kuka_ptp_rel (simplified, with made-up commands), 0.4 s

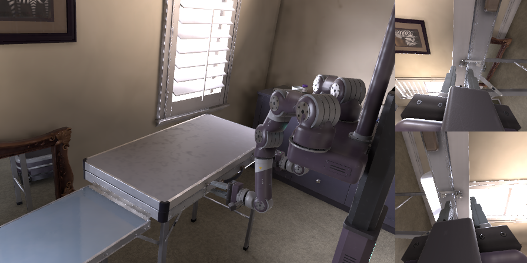R joints 45 97 50 43 -41 -93 -104, 422 -345 812, 99 -7 -8, 9 12 99, 40. L joints -33 99 46 53 37 -99 -86, 423 106 812, 99 5 -9, -10 11 -99, 24. Torso joints 854. Base. Camera -201 1243 1580, 51 -78 -37, -81 -58 11

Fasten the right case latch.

R: PTP_REL {A1 1.39, A2 -1.36, A3 1.16, A4 1.23, A5 -1.17, A6 0.25, A7 -0.86}
R: GRIP(43.4)
